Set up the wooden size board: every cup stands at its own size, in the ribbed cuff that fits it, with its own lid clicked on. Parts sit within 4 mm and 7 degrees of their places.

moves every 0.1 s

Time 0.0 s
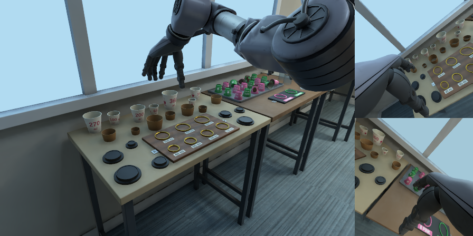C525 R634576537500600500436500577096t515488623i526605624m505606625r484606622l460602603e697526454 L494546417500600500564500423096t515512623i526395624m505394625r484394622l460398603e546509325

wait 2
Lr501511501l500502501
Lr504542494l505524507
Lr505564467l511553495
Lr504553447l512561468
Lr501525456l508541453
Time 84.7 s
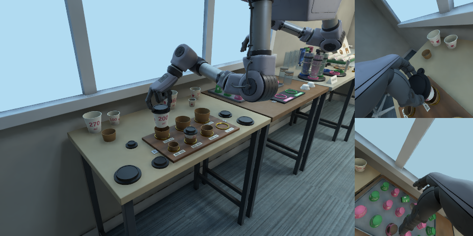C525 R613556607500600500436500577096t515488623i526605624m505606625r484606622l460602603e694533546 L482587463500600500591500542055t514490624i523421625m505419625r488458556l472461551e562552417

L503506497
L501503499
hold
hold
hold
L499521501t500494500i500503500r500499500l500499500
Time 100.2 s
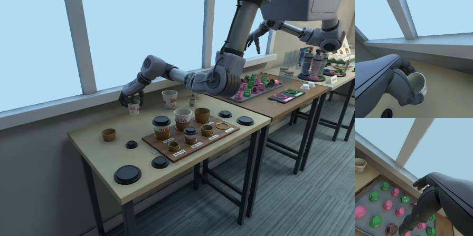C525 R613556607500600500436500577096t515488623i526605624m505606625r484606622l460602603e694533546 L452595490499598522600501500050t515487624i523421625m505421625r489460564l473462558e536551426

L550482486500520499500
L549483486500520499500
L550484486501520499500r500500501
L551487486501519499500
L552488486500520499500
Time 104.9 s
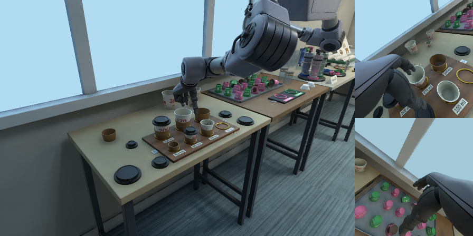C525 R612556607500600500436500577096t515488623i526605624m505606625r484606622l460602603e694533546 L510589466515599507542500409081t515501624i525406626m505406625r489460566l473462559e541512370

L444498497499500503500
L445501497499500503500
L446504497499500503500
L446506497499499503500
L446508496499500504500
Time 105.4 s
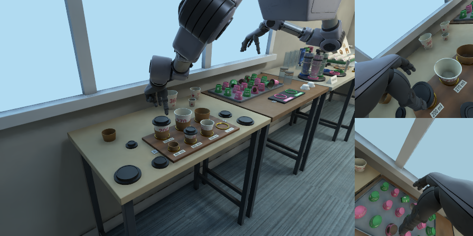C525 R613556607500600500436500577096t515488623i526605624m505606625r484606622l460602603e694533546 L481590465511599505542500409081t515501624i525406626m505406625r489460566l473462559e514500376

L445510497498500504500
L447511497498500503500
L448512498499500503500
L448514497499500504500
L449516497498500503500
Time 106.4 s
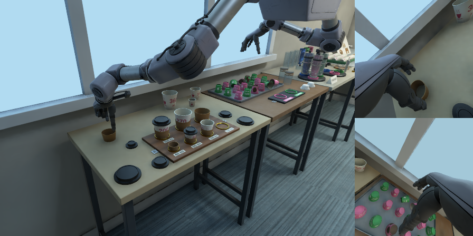C525 R612556607500600500436500577096t515488623i526605624m505606625r484606622l460602603e694533546 L428607462502600501542501409081t515501624i525406626m505406625r489460566l473462559e505530411

L490515498
L497509498
hold
hold
hold
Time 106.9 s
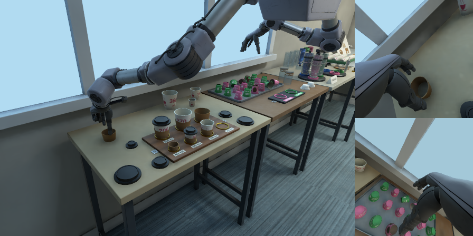C525 R612556607500600500436500577096t515488623i526605624m505606625r484606622l460602603e694533546 L426611462500600500542500409081t515501624i525406626m505406625r489460566l473462559e504531416

hold
hold
L500510499t500497500i500503500m500503500
L500519498t500493500i499506500m500507500
L501516500t500490500i499509500m500510500
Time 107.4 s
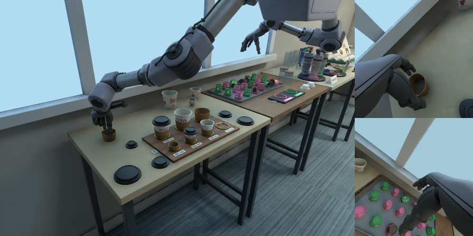C525 R613556607500600500436500577096t515488623i526605624m505606625r484606622l460602603e694533546 L426616461500600500542500409072t515497624i524410626m505410625r489460566l473462559e504532419

L500506500t500489500i499510500m500511500
Lt500489500i499511500m500511500
Lt500489500i499511500m500511500
Lt500495500i499511500m500503500
Lt500499500i500498500m500500499r500500499
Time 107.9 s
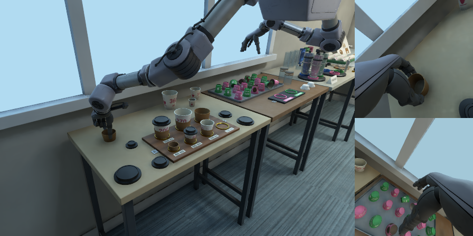C525 R613556607500600500436500577096t515488623i526605624m505606625r484606622l460602603e694533546 L426617462500600500542500409052t514489625i523422626m505421626r489460566l473462559e504533421

Lt501499500r500500498l500500499
hold
Lt501497499i500501499m500501500r500500498l500500498
Lt500497500
Li500502500
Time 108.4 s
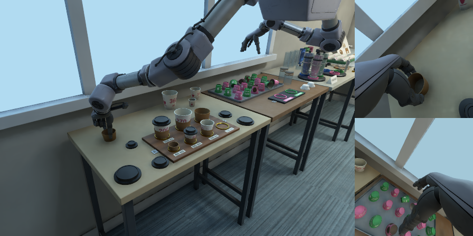C525 R613556607500600500436500577096t515488623i526605624m505606625r484606622l460602603e694533546 L426617461500600500542500409053t515488624i524419625m505420625r489460564l473462557e504533421

Lm500502500
L500499500
L500493499
L503487498
L510483492
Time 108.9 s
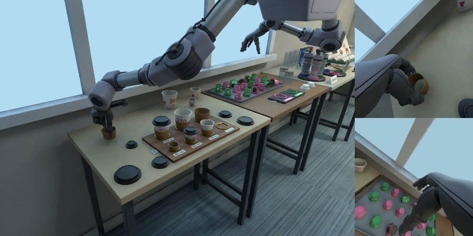C525 R612556607500600500436500577096t515488623i526605624m505606625r484606622l460602603e694533546 L427613461500600500542500409053t515488625i524420626m505420625r489460563l473462557e504532417

L519483484
L528486477500500500500
L534490474
L535494474
L533497475
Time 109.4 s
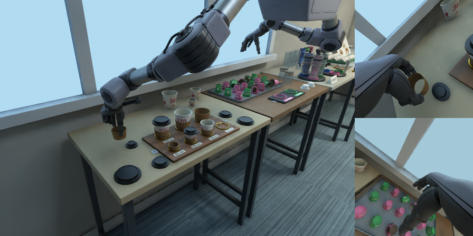C525 R613556607500600500436500577096t515488623i526605624m505606625r484606622l460602603e694533546 L442607448499600500542500409053t515488625i523420626m505420625r489460563l473462557e511520392

L526499480
L519500486
L511500493
hold
hold
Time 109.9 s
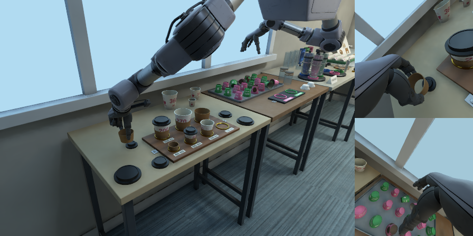C525 R613556607500600500436500577096t515488623i526605624m505606625r484606622l460602603e694533546 L449607443500600500542500409053t515488625i523420626m505420625r489460563l473462557e512511384

hold
B499499500
B493497500
B481492500
B467486500
B455481500
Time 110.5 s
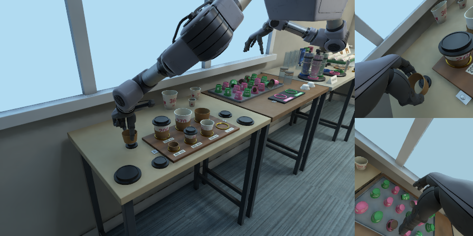C525 R619556603500600500436500577096t515488623i526605624m505606625r484606622l460602603e701533542 L455607440500600500542500409053t515488625i523420626m505420625r489460563l473462557e519511380

B448479500
B445478500
B445478501
B450480501
B459483500
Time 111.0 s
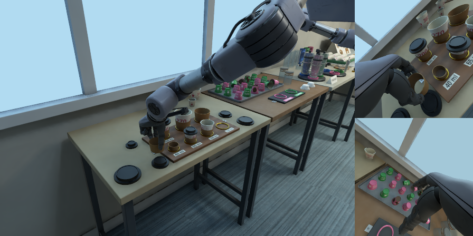C525 R647556589500600500436501577096t515488623i526605624m505606625r484606622l460602603e728533528 L483608425500600500542500409053t515488625i523420626m505420625r489460563l473462557e545511366

B472488500
B486494500
hold
hold
hold
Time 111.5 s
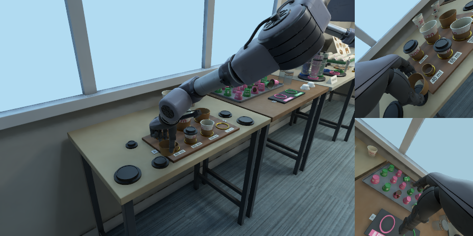C525 R653556585500600500436500577096t515488623i526605624m505606625r484606622l460602603e735533524 L490607421500600500542500409053t515488625i523420626m505420625r489460563l473462557e553511362

hold
hold
hold
L502492502
L506485506500501500500
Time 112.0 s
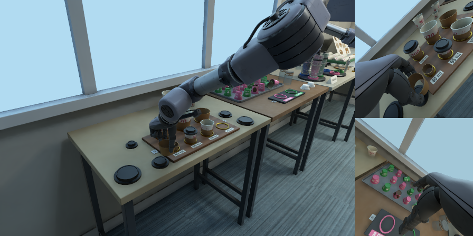C525 R654556585500600500436500577096t515488623i526605624m505606625r484606622l460602603e735533524 L491606422500600500542500409053t515488625i523420626m505420625r489460563l473462557e552509361

L512482512500502500500
L519482519500503500500
L527482527500503500500
L531483532500504500500
L535486535500504499500
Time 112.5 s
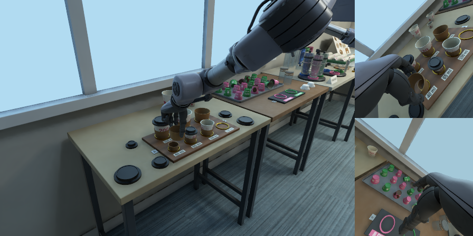C525 R654556585500600500436500577096t515488623i526605624m505606625r484606622l460602603e735533524 L502596433500600500537500407053t515488625i523420626m505420625r489460563l473462557e552502358

L536488537500504499500
L536491538501504500500
L537493539501504500500
L537495538500504500500
L537497538500504500500
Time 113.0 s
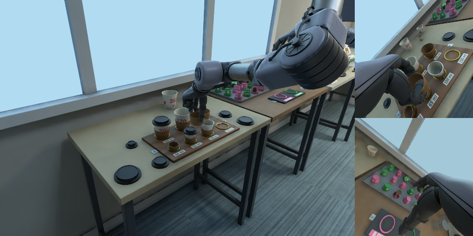C525 R654556585500600500436500577096t515488623i526605624m505606625r484606622l460602603e735533524 L521592452500600500531500405053t515488625i523420626m505420625r489460563l473462557e568523362

L538500539500504500500
L537504538500504499500
L538507539501505499500
L536511537500505500500
L535518536500504500500
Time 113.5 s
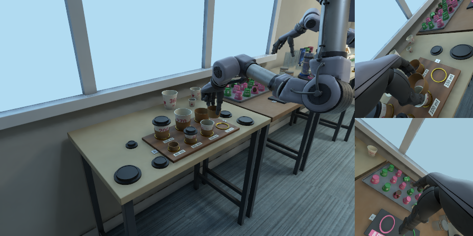C525 R654556585500600500436500577096t515488623i526605624m505606625r484606622l460602603e735533524 L541594472500600500523500403053t515488625i523420626m505420625r489460563l473462557e599550389

L532524533500503499500
L525529525500503499500
L516531516500503500500
L508525508
L503518503500501500500
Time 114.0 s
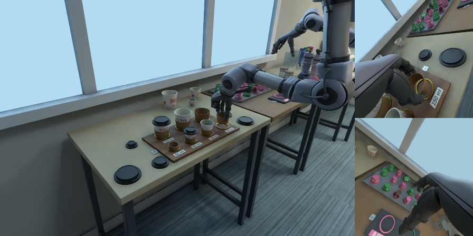C525 R654556585500600500436500577096t515488623i526605624m505606625r484606622l460602603e735533524 L552608484500600500518500402053t515488625i523420626m505420625r489460563l473462557e615554408

L501509501
hold
hold
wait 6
L499500500
hold
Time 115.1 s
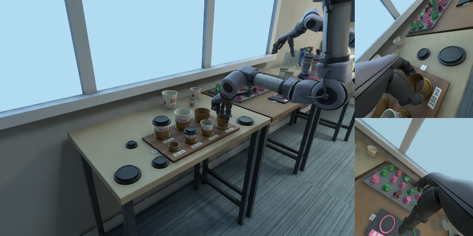C525 R654556585500600500436500577096t515488623i526605624m505606625r484606622l460602603e735533524 L553611484500600500517500402053t515488625i523420626m505420625r489460563l473462557e615554408

L499500500
hold
hold
L500504500
L499507500
L499506500
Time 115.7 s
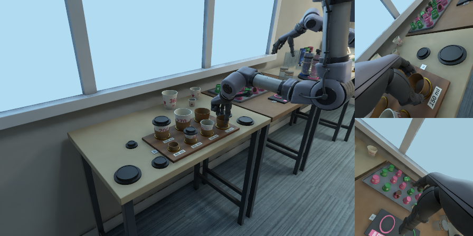C525 R654556585500600500436500577096t515488623i526605624m505606625r484606622l460602603e735533524 L552612484500600500517500402053t515488625i523420626m505420625r489460563l473462557e614554408

hold
hold
hold
L500503500t499499500m500501500
L501506500t499500500i500501500m500501500
Lt500501500i500499500m500499500
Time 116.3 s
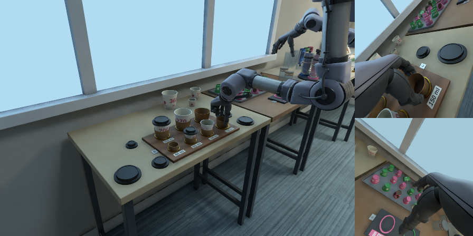C525 R654556585500600500436500577096t515488623i526605624m505606625r484606622l460602603e735533524 L552614484500600500517500402053t515488625i523420626m505421625r489460563l473462557e614554408

L500502500
Lt501502500i500498500m500498500
Li500498500m500498500
Lt500505500i501494500m500494500
Lt500508500i501491500m500491500r500500501l500500501
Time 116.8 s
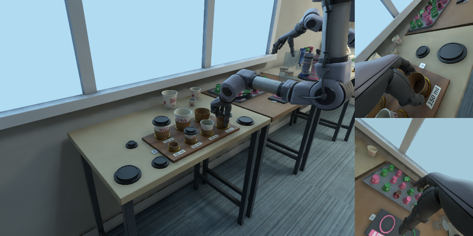C525 R654556585500600500436500577096t515488623i526605624m505606625r484606622l460602603e735533524 L552614484500600500517500402058t515491625i524417626m505418625r489460563l473462557e614554408

Lt500508500i501491500m500491500r500500502l500500502
Lt500505500m500494500
L500497499t500498500i500502500m500503500r500500502
L499482499500499500500t500493500i499507500m500507500l500500501
L496467498500497500500t500490500i499510500m500510500
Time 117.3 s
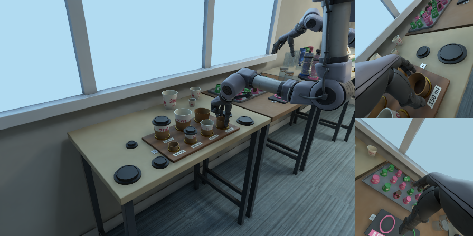C525 R654556585500600500436500577096t515488623i526605624m505606625r484606622l460602603e735533524 L552612484500600500518500402067t515495625i524412626m505413625r489460566l473462559e614554408

L482461494500492500500t500491500i500504500m500505500
L467465488500488500500t500497500i500504500m500504500
L455473484500487500500t500497500i500503500
L451481482500486500500t500501500i500502500r500500499l500500499
L449486481500486500500r500501500l500500499
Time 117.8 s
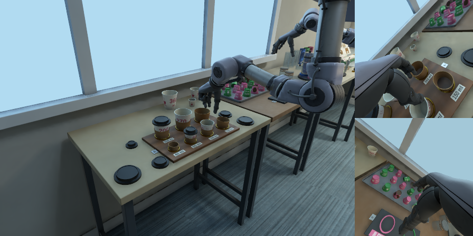C525 R654556585500600500436500577096t515488623i526605624m505606625r484606622l460602603e735533524 L535595478500600500537500407053t515487625i524419626m505420625r489460566l473462560e598553398

L448491481500486500500t500500499i500501500m500501500l500500499
L448494481500486500500t500498500r500500499
L447496480500486500500t500499500r500499500l500500501
L447499480500486501500t500499500
L448501481500486501500r500500501
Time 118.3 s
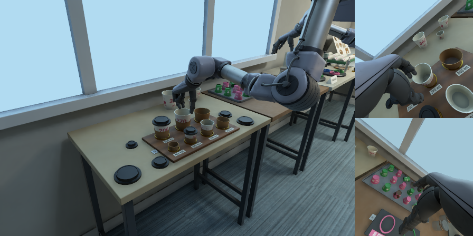C525 R653556585500600500436500577096t515488623i526605624m505606625r484606622l460602603e735533524 L506592468501600500560500420051t515487625i523420626m505420625r489460566l473462559e574544387

L448504481500486501500
L447506481500486501500
L448508481499486501500
L449511481499485500500
L450514482500486500500
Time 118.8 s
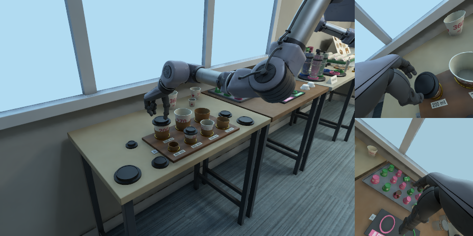C525 R654556585500600500436500577096t515488623i526605624m505606625r484606622l460602603e735533524 L478595458501600500579499438051t515486624i523420626m505420625r489460566l473462560e559539391

L451519482500486501500
L454524483499486501500
L459530485499486501500
L468533490499488501500
L480533494500490501500
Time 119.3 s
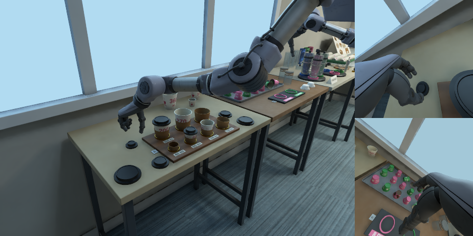C525 R653556585500600500436500577096t515488623i526605624m505606625r484606622l460602603e735533524 L454608449501600501592499460051t515486624i523420626m505420625r489460566l473462560e549539409

L491527497499494501500
L498520500499497501500
L500511501
hold
hold
